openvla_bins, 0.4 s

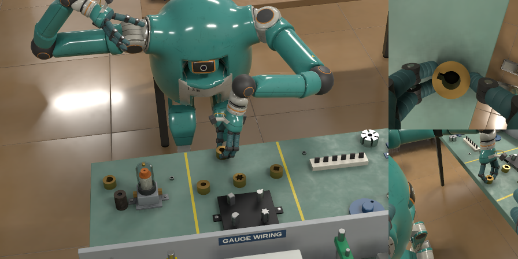R -201 -311 2104, 86 51 6, -29 58 -76, 126, tips 0 -75 146, 12 74 147, -12 74 147. L 90 65 2054, -25 83 50, -35 -56 75, 30, tips 0 23 145, 12 -24 146, -12 -24 146. Base. Camera 1360, -6 -78 -62

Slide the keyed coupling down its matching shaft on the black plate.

128 128 128 128 128 128 255 128 128 128 128 128 128 128 128 128 136 95 99 128 122 124 30 128 128 128 128 129 127 128 129 127 128 128 128
